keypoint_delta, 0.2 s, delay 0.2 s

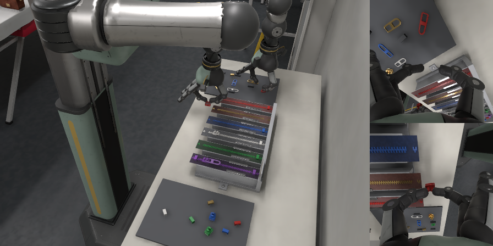R 77 698 878, -4 100 1, -97 -4 25, 6, tips 0 -15 129, 23 93 137, 0 9 131, -23 93 137. L 272 689 958, -3 100 2, 52 4 -85, 27, tips 0 23 129, 23 -102 129, 0 -21 131, -23 -99 132. Base. Camera 761, 0 67 74, 100 0 0

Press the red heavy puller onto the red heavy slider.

R517507547497500501510501500t500502499i500500500m500497499r500503497 L550531562494500495509499512t500500500i500500500m500500500r500496497 B500500500
